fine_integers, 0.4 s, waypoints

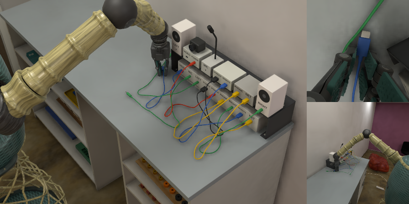R 840 -155 869, 4 -3 -100, 66 -75 5, 16. Base. Camera -214 -1402 2202, 45 57 -68, 76 -65 -4
84025,-15511,86903,28951,10993,445,1603,0,0,0

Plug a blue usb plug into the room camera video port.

82234,-15992,86890,28945,10992,428,35,-3,0,0
